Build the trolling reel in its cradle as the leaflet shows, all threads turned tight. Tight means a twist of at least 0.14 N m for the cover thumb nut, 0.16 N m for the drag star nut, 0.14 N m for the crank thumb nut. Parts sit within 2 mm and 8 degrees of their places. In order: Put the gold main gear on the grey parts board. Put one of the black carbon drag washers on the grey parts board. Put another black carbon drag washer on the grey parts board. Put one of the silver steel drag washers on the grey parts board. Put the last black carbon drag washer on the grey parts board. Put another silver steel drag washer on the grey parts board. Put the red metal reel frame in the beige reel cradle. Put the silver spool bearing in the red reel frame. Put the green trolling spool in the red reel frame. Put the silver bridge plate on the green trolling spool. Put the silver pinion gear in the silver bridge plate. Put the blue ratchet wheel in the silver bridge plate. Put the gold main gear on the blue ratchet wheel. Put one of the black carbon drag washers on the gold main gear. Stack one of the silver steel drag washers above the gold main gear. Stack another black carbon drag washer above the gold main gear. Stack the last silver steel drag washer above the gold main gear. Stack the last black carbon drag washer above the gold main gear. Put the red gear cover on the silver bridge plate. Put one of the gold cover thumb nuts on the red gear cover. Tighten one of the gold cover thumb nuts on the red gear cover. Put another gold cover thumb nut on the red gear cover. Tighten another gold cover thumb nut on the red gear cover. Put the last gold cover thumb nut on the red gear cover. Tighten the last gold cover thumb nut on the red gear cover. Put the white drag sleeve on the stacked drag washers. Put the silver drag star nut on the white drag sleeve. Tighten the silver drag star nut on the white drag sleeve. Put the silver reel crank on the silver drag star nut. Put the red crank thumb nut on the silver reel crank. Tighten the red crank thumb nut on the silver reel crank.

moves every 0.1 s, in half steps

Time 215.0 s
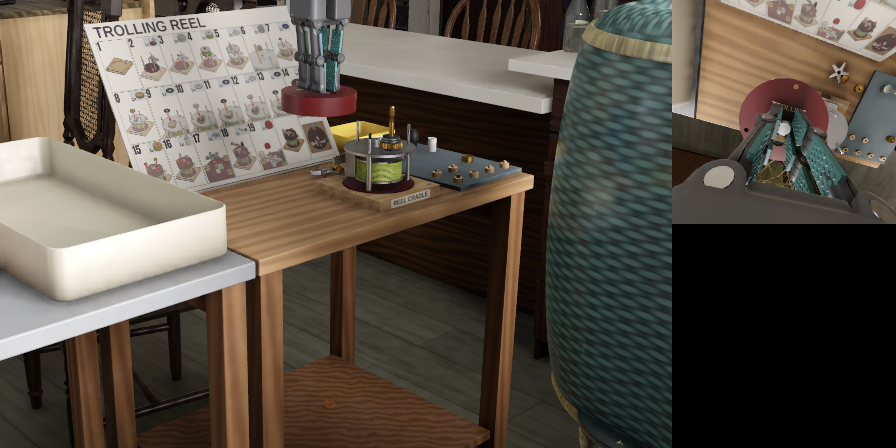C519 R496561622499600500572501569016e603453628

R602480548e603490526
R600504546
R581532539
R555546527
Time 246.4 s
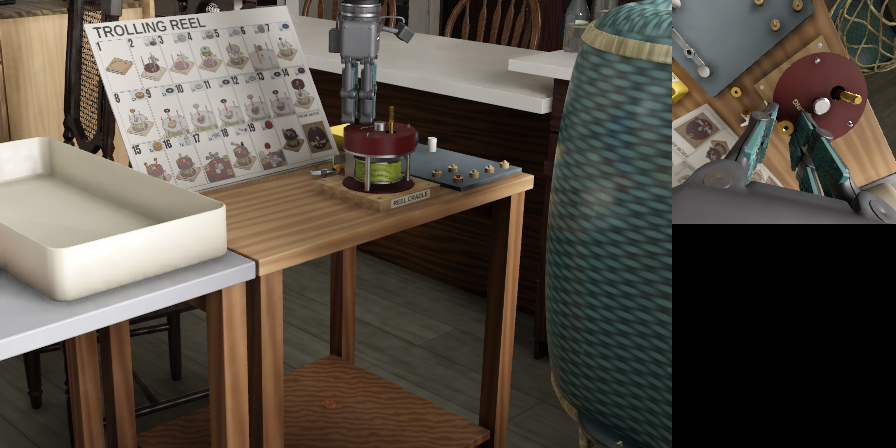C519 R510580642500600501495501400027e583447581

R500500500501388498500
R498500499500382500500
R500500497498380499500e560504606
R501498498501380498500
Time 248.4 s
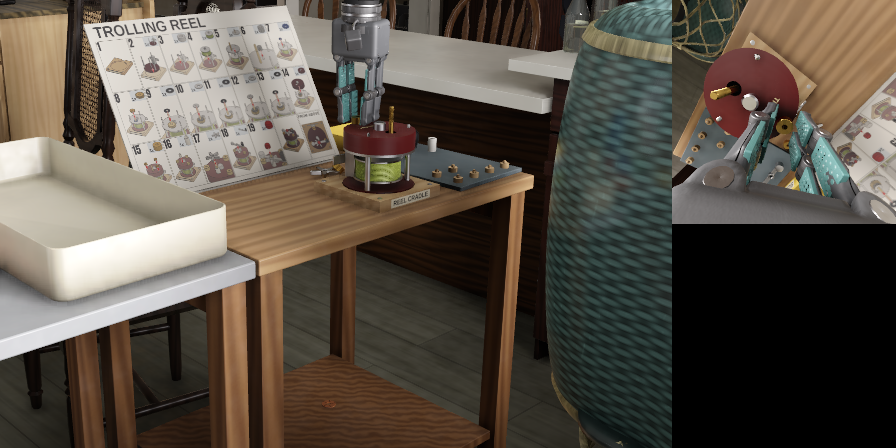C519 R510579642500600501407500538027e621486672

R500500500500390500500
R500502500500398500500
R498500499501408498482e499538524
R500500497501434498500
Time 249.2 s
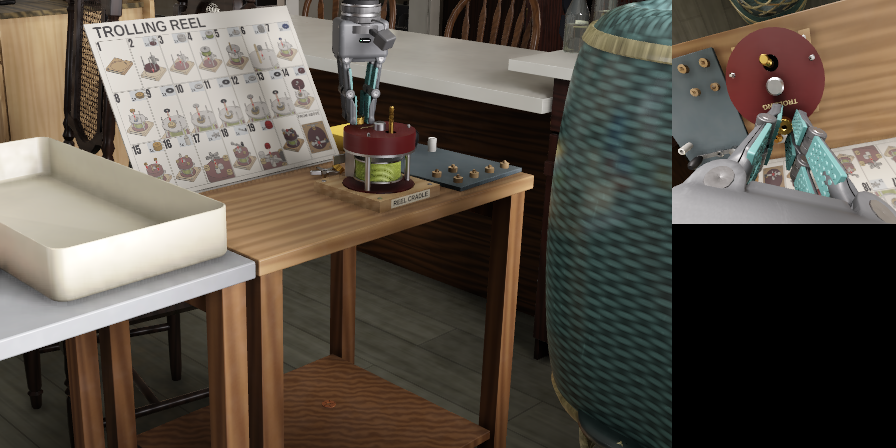C519 R510579642500600500401500485016e622494678

R502500501499600502500
R502500501499610502500
R503500500500614500500e496452462
R503500500500614500500
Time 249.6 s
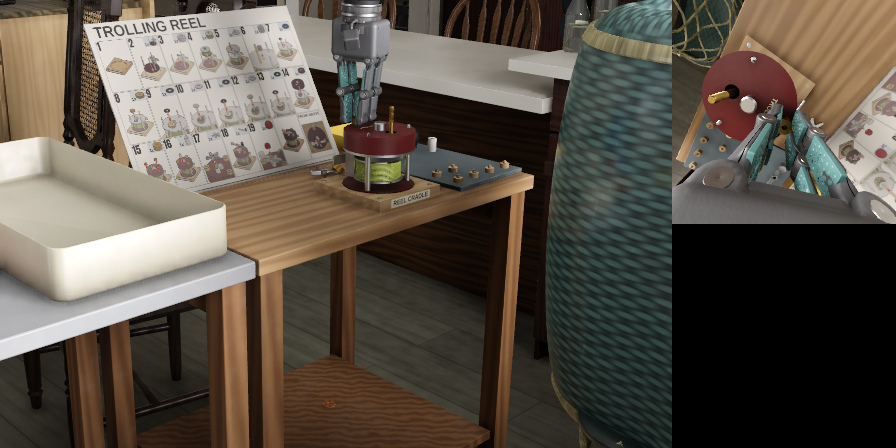C519 R510579642499600500420499560016e622485672

R503500500500616500500e491446453
R503500500500618500500
R503500500498618499500e486440442
R503500500498620499500e483440437
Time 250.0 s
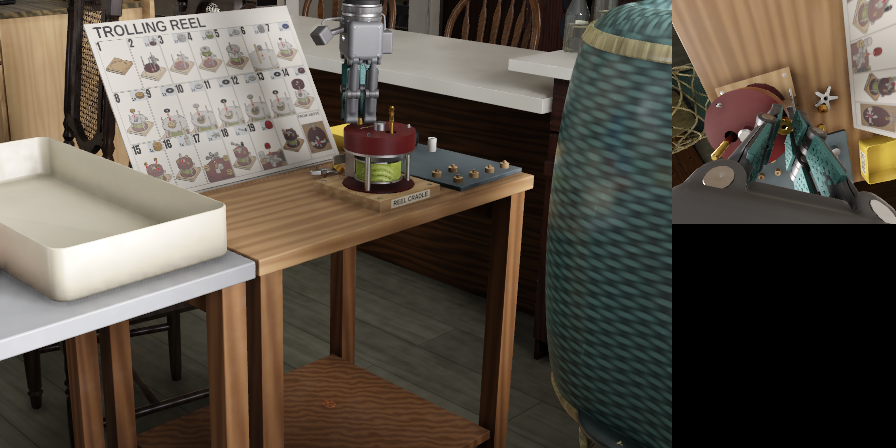C519 R510579642499600500493500600016e620474661

R502500501498622499500
R502500501500622500500e474440422
R500500500501622498500
R502500501501622498500e466442409
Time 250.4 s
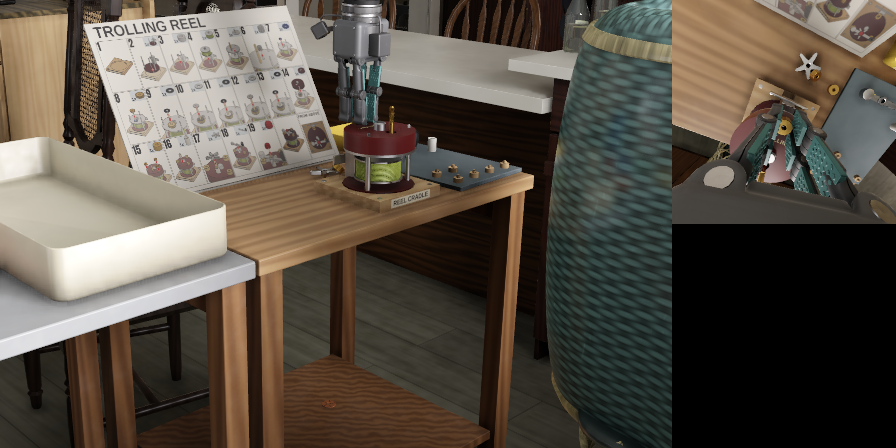C519 R510580642499600500573501568016e615461645

R502500501500622500500
R502500501500622500500
R502500501500622500500e454456395
R500500503501620498500
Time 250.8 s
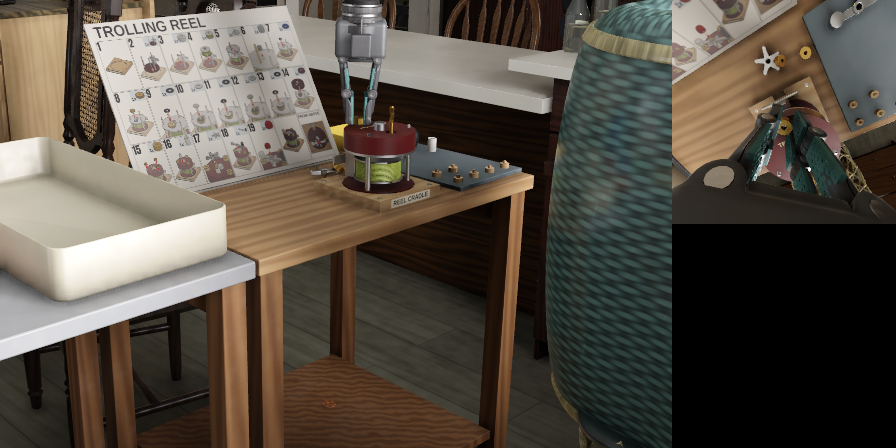C519 R510580641499600499599501486016e607451625

R500500503501620498500e448470393
R500500503501620498500
R500500503500620500500
R500500503502620501500e440488391
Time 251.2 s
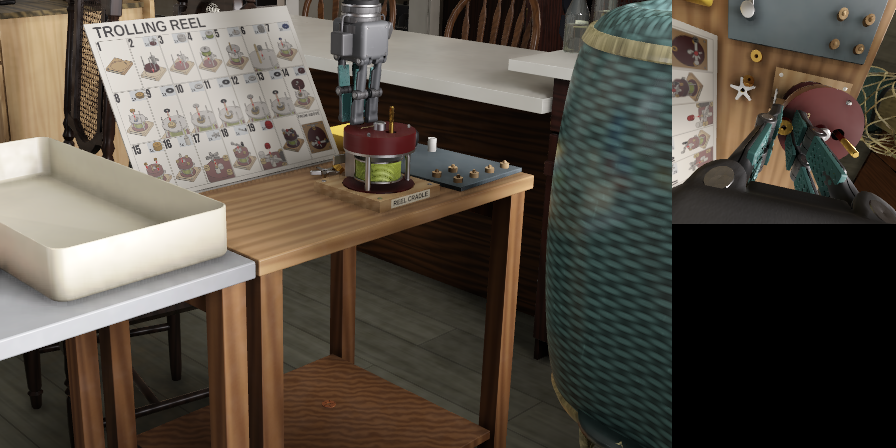C519 R510580641499600499552499415016e596446603

R502500504503622500500
R501498506501616498500e437504394
R502498504503602500500
R502498504503580500500
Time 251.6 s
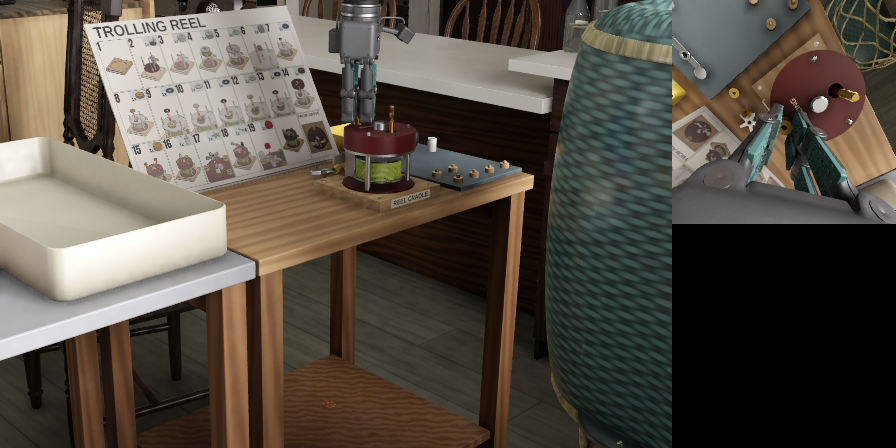C519 R510580641499600499475499403016e584446583

R502498504503544500500e476508459
hold
hold
hold
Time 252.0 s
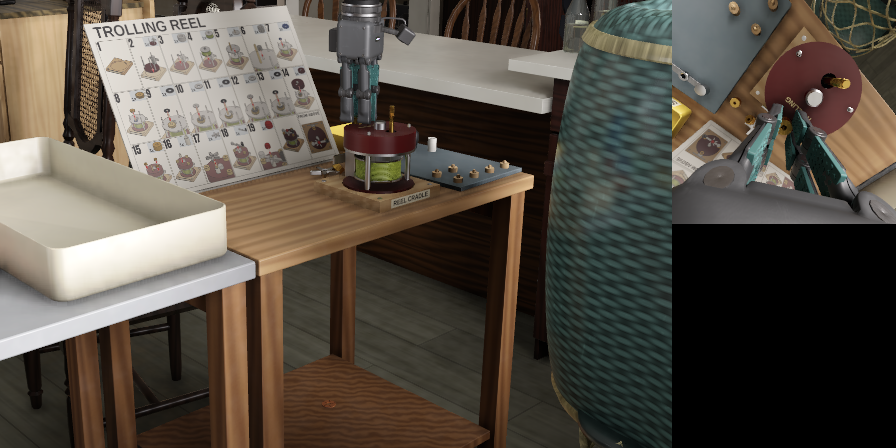C519 R510580642499600499464499407016e581447579

R500500503503500500500
R500500500500500500500
hold
hold
hold
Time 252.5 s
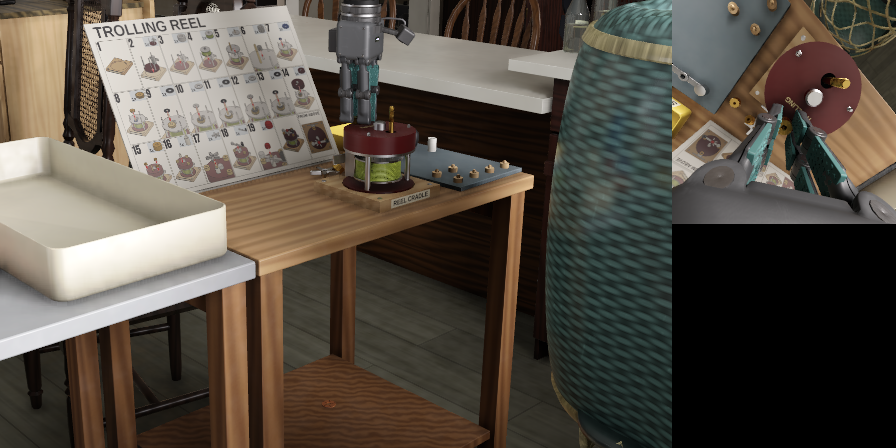C519 R510580641500600499463499407016e581447578

R500500500500500500500
hold
hold
hold
R500498503503466500511
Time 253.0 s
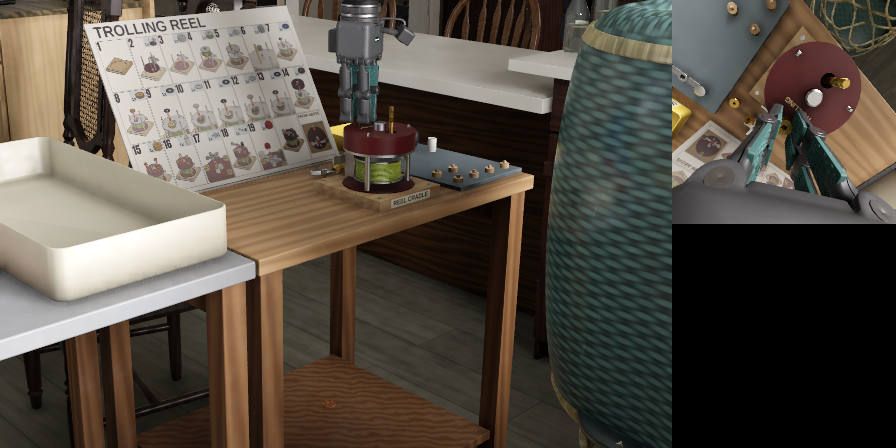C519 R510580641500600499463499407016e581447578

R502498504503432500500
R502500504500410500500e549488580
R500502500498398499500
R498500499501392498500e554498597
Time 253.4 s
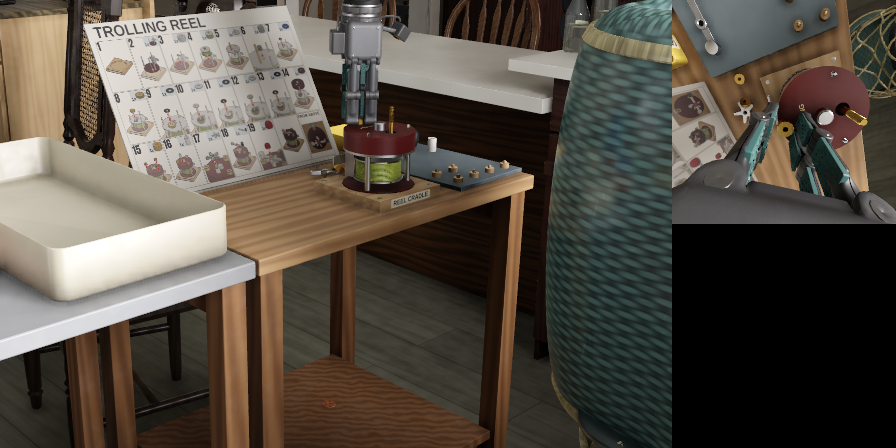C519 R510580642500600500523500403027e590446592

R500498497501390498500
R500498497500390500500
R500502500500390500500e550518599
R500502500501392498500
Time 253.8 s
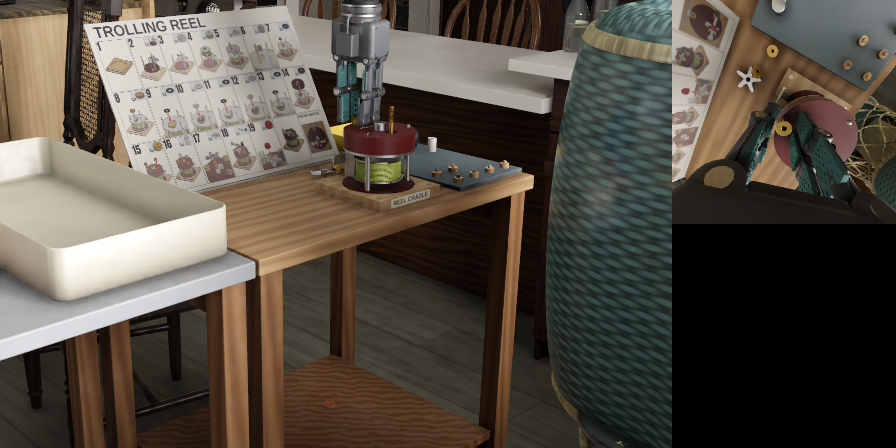C519 R510580642500600500587501451027e601447613

R501500498501392498500e544530597
R500498497501392498500
R500500500500392500500
R500500500498390499500e537546594
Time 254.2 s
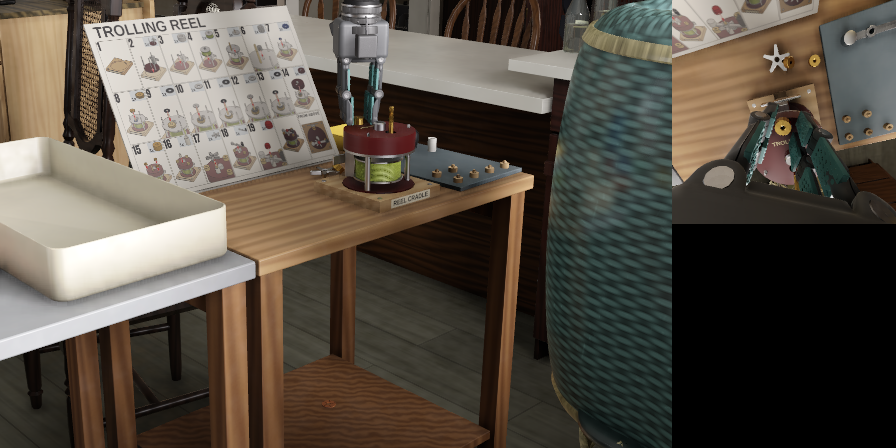C519 R510580642499600501596500529027e610454632

R500500497500390497500e532552593
R500502500501392498500
R501502498500392500500e526554578
R500500497500390500500
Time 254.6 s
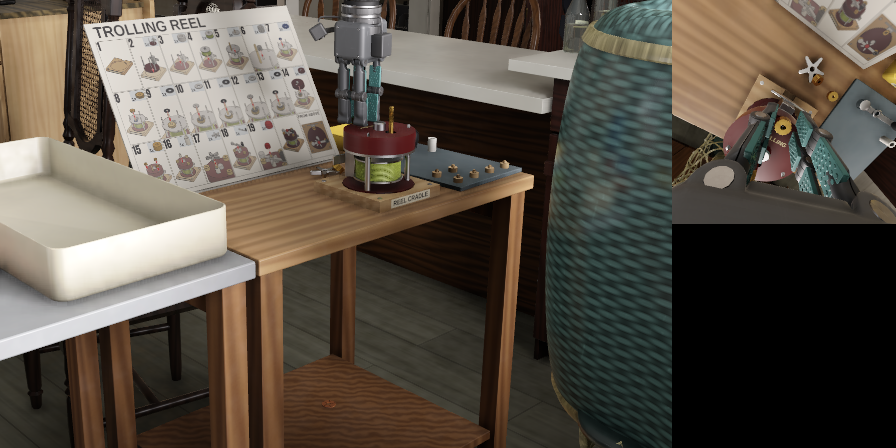C519 R510580642500600500545500589027e616465650

R500500500500390500500e519556570
R500500500501392498500
R498500499501392498500e512556557
R498500499500390500500
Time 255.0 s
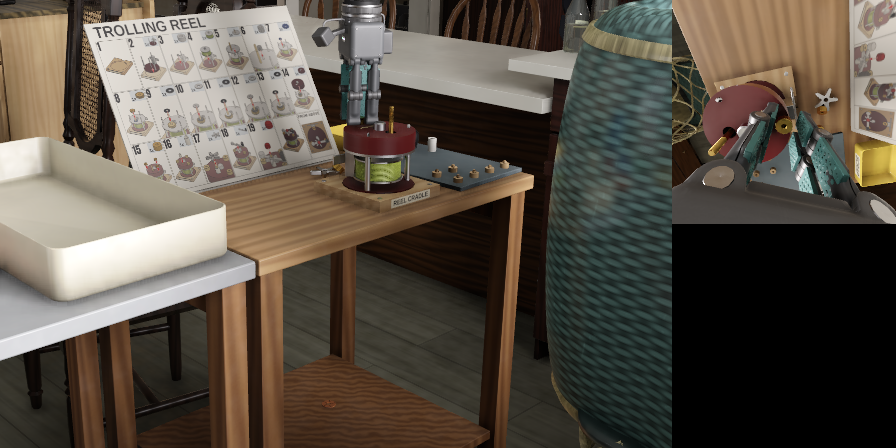C519 R510580642500600501466499594027e620477664

R500502500500392500500e511554548
R500500500501404498500
R498500499501420498481e503538530
R498500499500452500500
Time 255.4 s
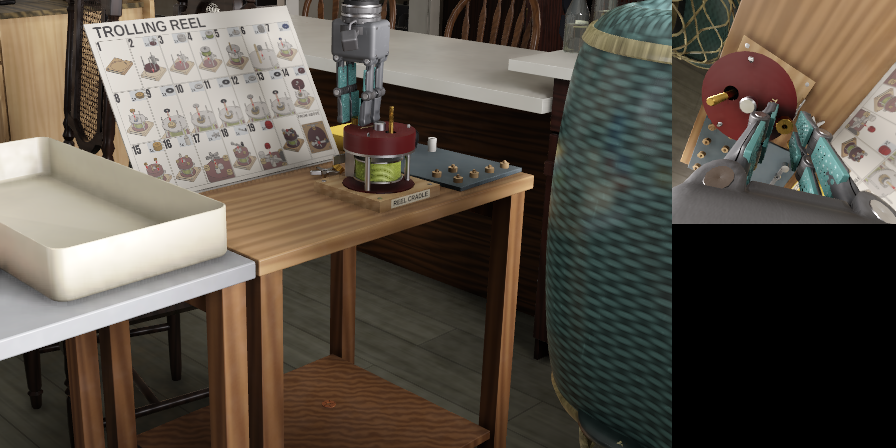C519 R510580642500600500413500549024e621486672

R500500500500486500500
R501500498500528500500
R503500500500566500500e497470478
R503500500500592500500
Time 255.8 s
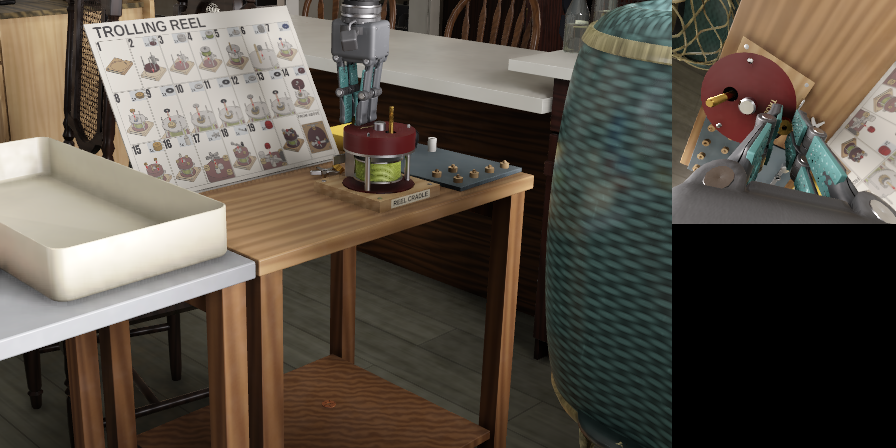C519 R510580642499600500421499561016e621485671

R503500500500608500500e493450457
R503500500500616500500
R503500500500618500500e486442442
R503500500500618500500
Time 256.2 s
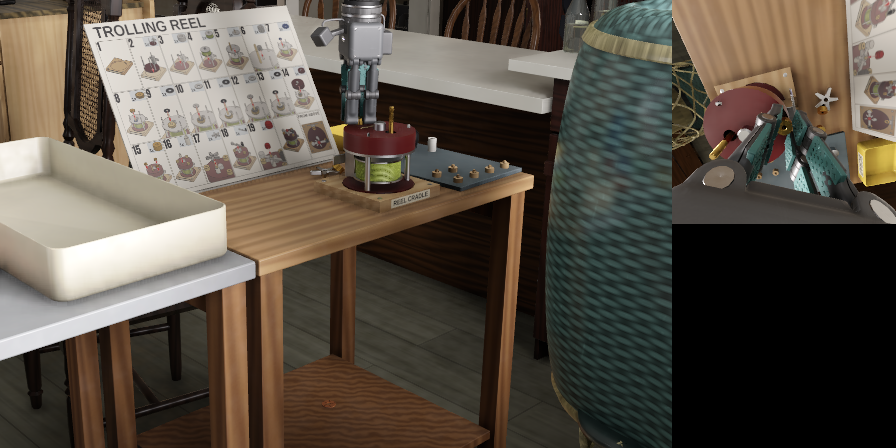C519 R510580642499600500490500599016e619474661

R503500500498620499500e479440429
R501500498498620499500
R500500500500620500500e473440417
R500500500500620500500
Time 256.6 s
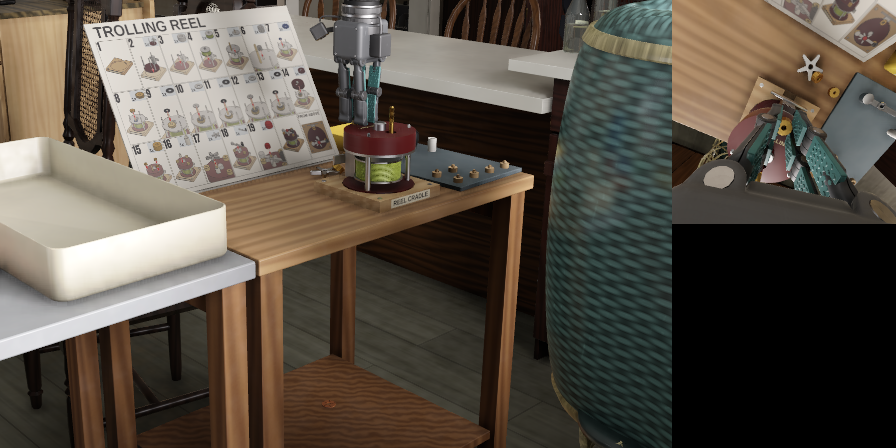C519 R510580642499600500569501572016e615462645

R502500501500620500500e465446408
R502500501500618500500
R502500501500618500500e456458399
R500500503501614498500
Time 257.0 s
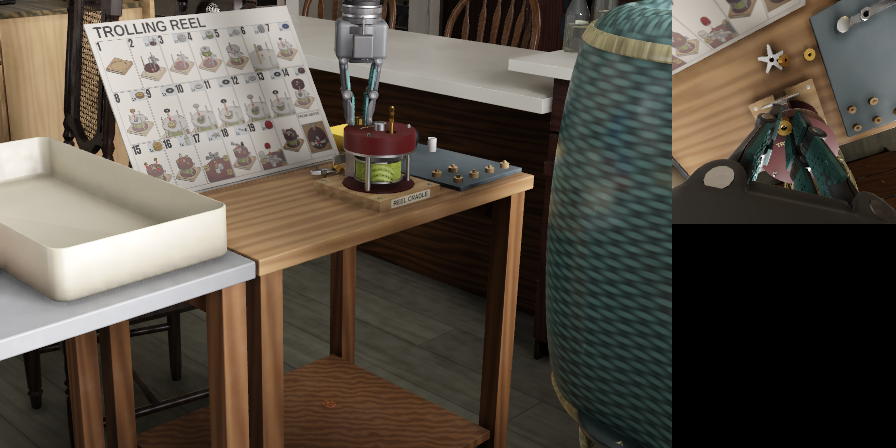C519 R510580641499600499600501494016e607451626

R500500503501606498500e454472405
R500498503501586498500
R500498503500566500500
R500498503502552501500
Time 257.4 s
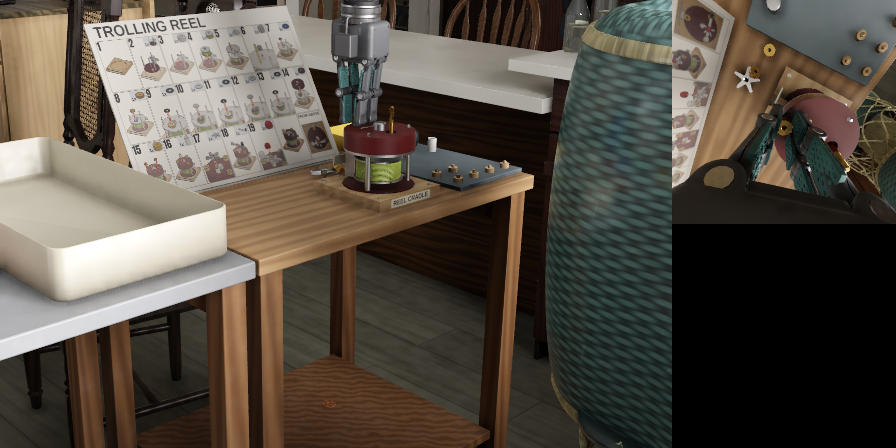C519 R510580641500600499576500435016e599447610

R500498503503550500500e477492455
R500498503503550500500
R500498503502548501500
R500498503502530501500
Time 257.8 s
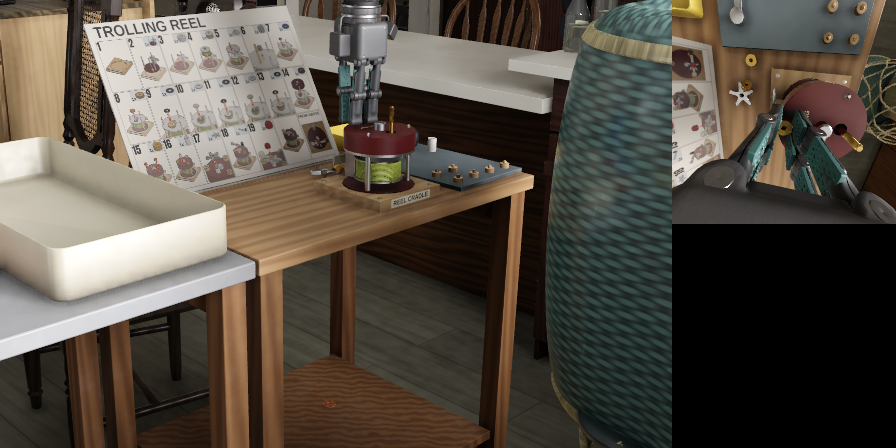C519 R510580641499600499548500412016e595446601

hold
hold
R500498503501514498500
R500498503503526500500
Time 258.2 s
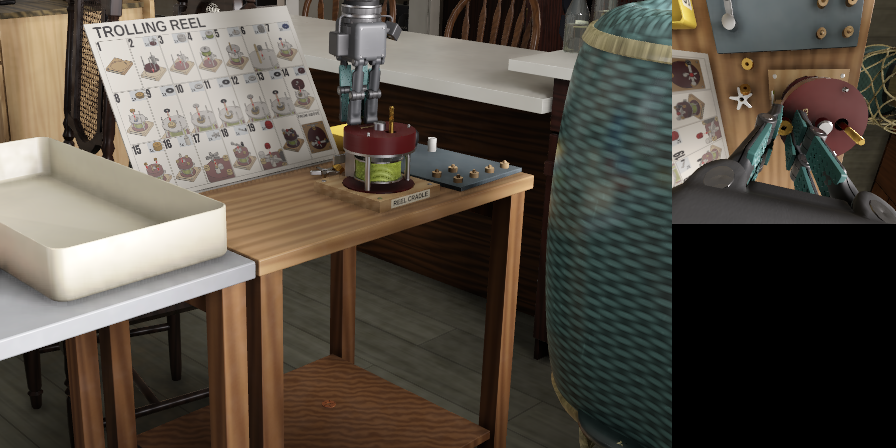C519 R510580641499600499540499408016e593446599

R500498503503530500500
R502498504500528500500
R502498504500518500500
hold
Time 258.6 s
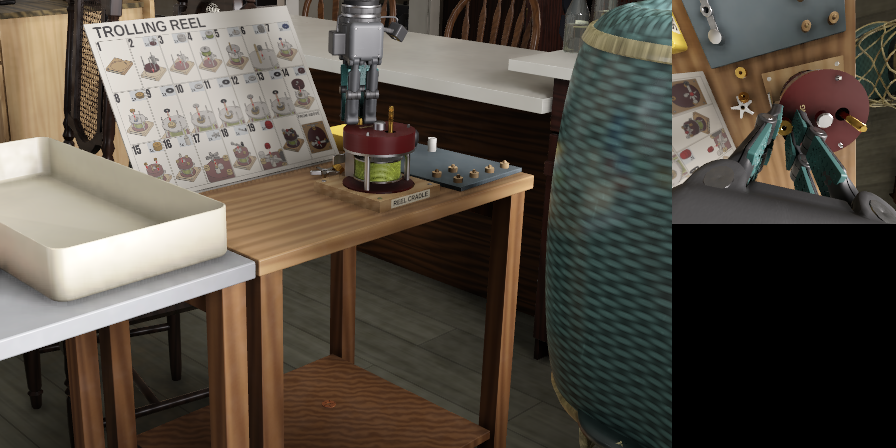C519 R510580642499600499523499403016e591446594

R500498503503502500500
hold
hold
R500500500500500500500
hold
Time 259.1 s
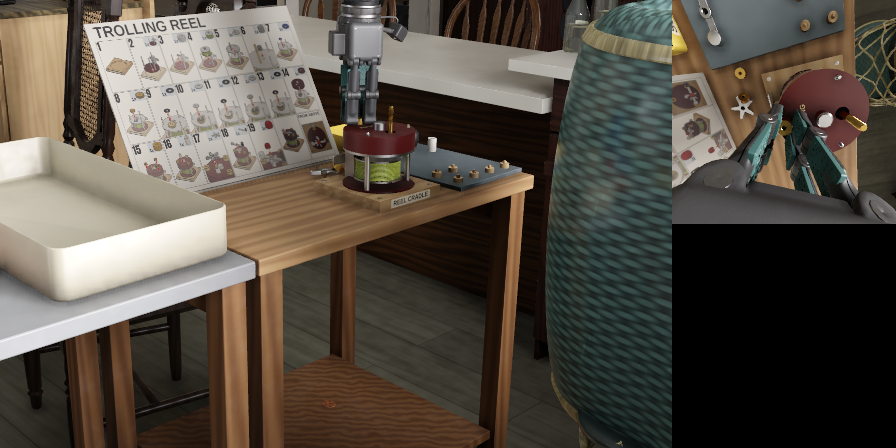C519 R510580641499600499523499403016e590446594

hold
hold
R502500501500500500511
hold
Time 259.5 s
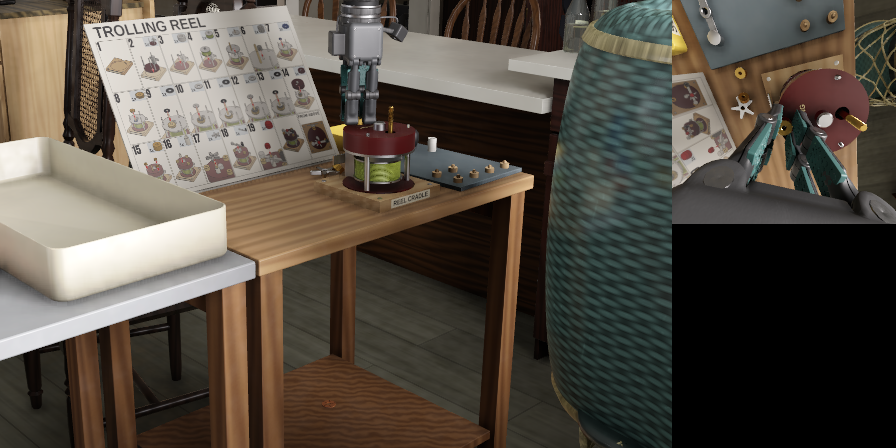C519 R510580641499600500523500403016e590446593

hold
hold
hold
hold
R500484500
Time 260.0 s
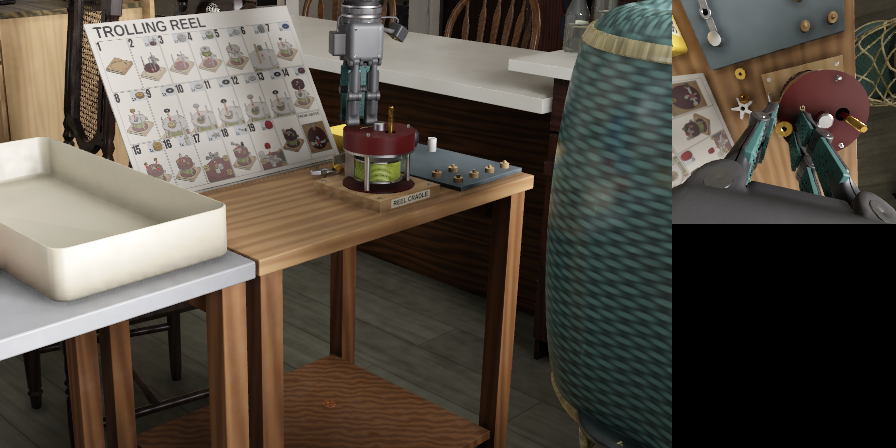C519 R510580642499600499522500403027e590446594

R500470503503496500536
R498468506503480500500
R494478508500460500500
R492488514498438499500e532504567
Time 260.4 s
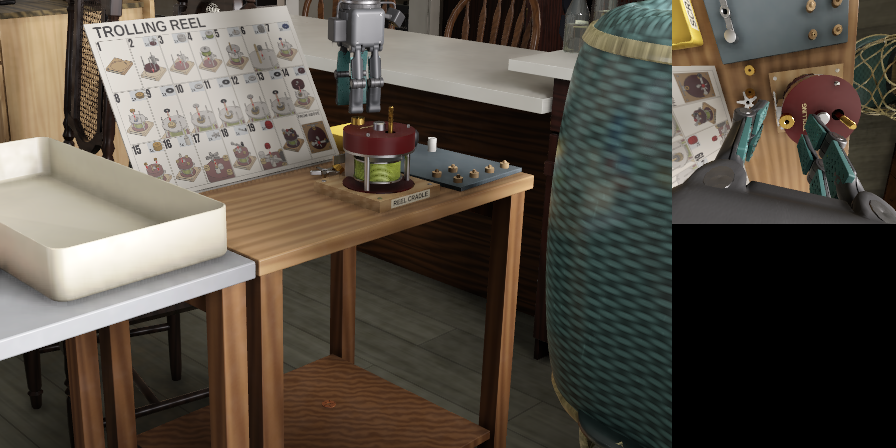C519 R509574643499600500537501407062e594444595

R491494516500424497500e535510582
R488496516501418498500
R488498516500416500500
R489502517500416500500
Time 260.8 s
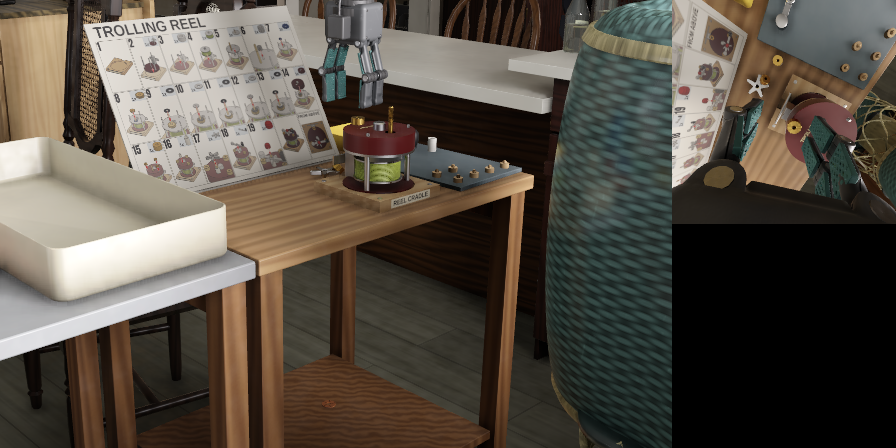C519 R507573646500600500583500444063e601447613

R489504517500416500500e527528586
R488506516500418500500e524532587
R488506516500418500500e521536581
R489508517501416498500e516538578
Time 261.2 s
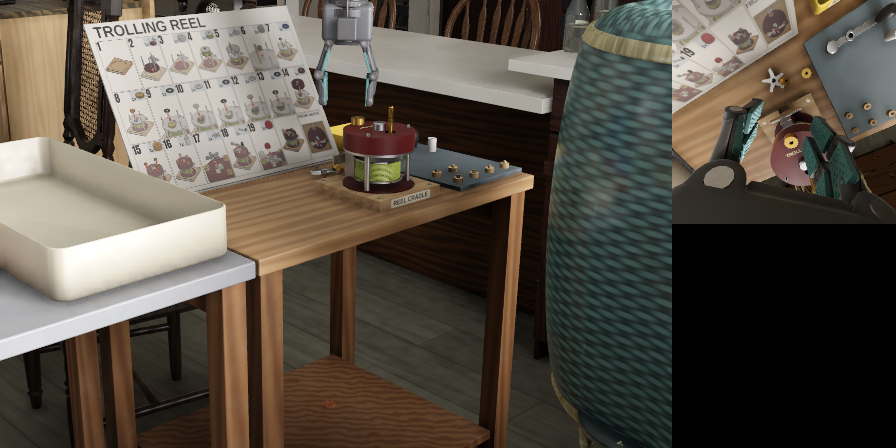C519 R505574650500600500600500502063e606454630

R489512517501416498500e515542577
R488514516500416500500
R488516516500418500500
R489518514500418500500e507548566
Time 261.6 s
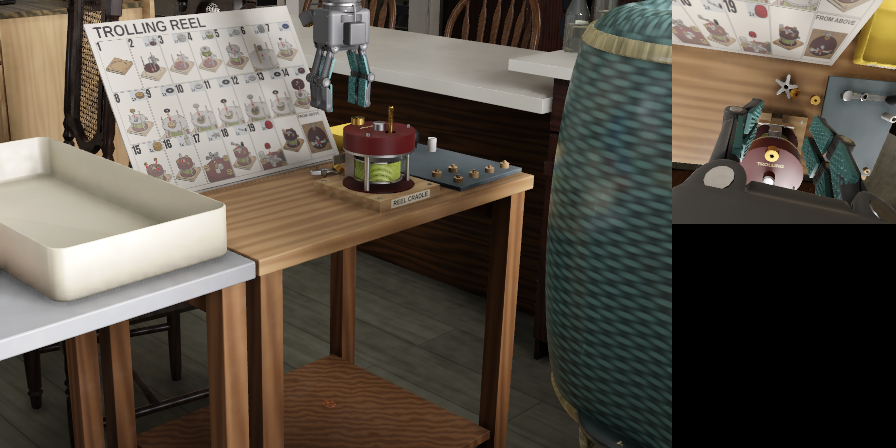C519 R502577654500600500580500560063e609463646

R489524514500416500500e506552568
R489530517500416500500e503554562
R489534517500416500500e499554557
R488542516500416500500e496558555
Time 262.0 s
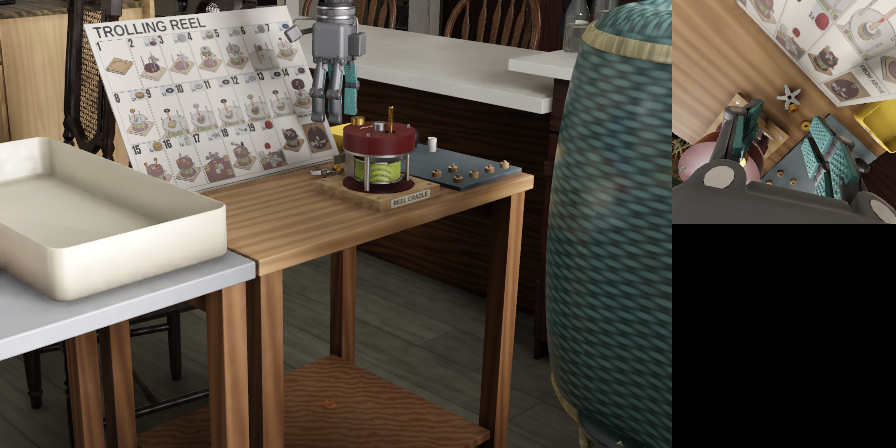C519 R500583657500600500529500596063e609475659

R488550516500420500500e493558552
R490562513500434500500e486554545
R493566510502450501500e485546536
R496554505502470501500e486532522
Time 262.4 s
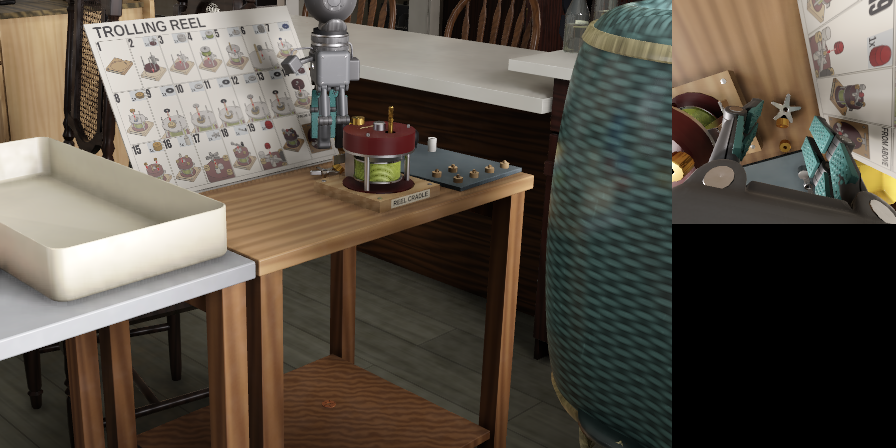C519 R498596661500600500480500598063e607486669

R499538502500488500500e490518510
R500518500e495508504
Re499502502
hold
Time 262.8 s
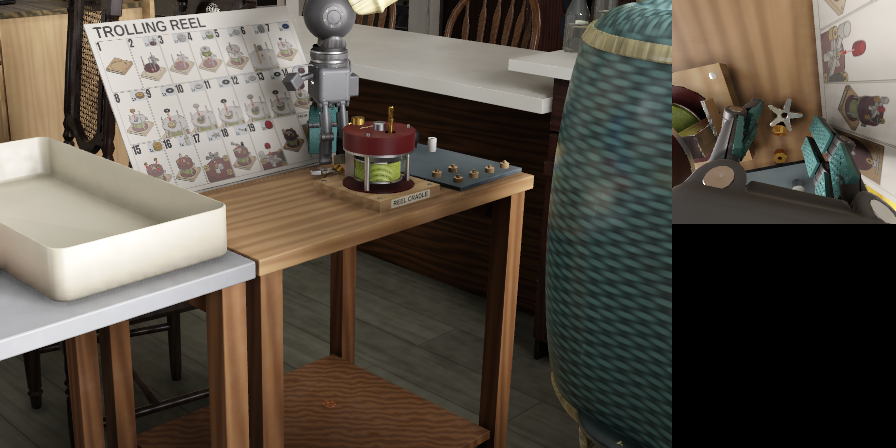C519 R498601661500600500474500597063e605489670

hold
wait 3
R500510497
R500522497
R498528499
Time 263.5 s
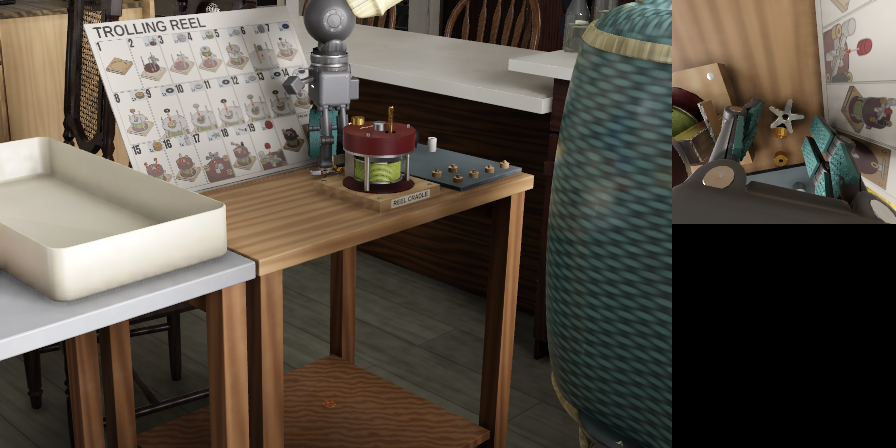C519 R498603661500600500475500597063e604489671

R498526499
R498518499
R498510499
R500504500
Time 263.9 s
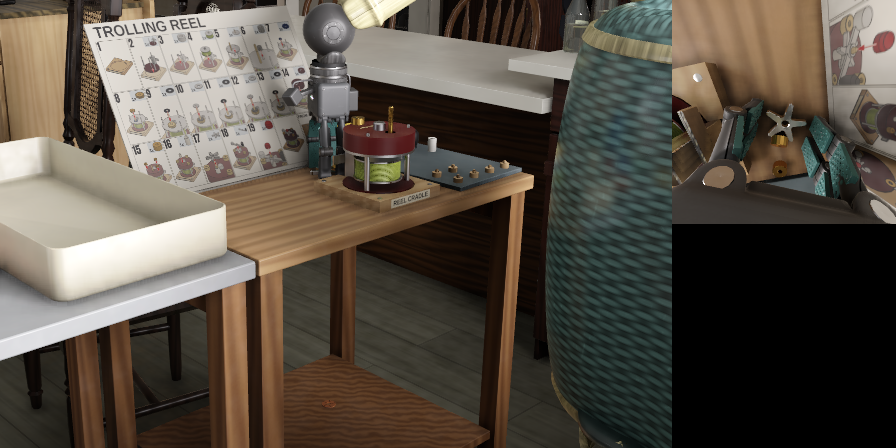C519 R498607661500600500475500597063e602491671

R500502500
R500500500502498501479
hold
R500498500500500500500
